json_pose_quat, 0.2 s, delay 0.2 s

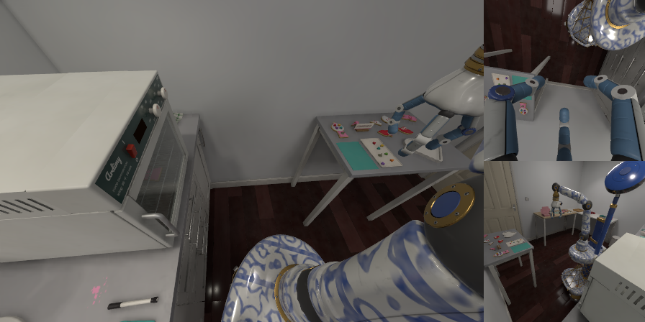R 374 -126 411, 0 0 -100, 0 100 0, 69, tips 0 -43 146, 37 21 147, -37 21 147. Base. Head 15 50. Camera 14 172 666, 61 17 -77, 26 -97 0
{"arm": {"position": [0.374, -0.126, 0.411], "rotation": [0.000, 0.000, 1.000, 0.000], "gripper": 0.069, "thumb": [0.000, -0.043, 0.146], "index": [0.037, 0.021, 0.147], "middle": [-0.037, 0.021, 0.147]}, "base": [0.000, 0.000, 0.000], "head": [0.263, 0.881]}

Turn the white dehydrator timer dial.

{"arm": {"position": [0.374, -0.127, 0.411], "gripper": 0.070, "index": [0.037, 0.021, 0.146], "middle": [-0.037, 0.021, 0.146]}, "base": [0.024, -0.041, 0.094]}
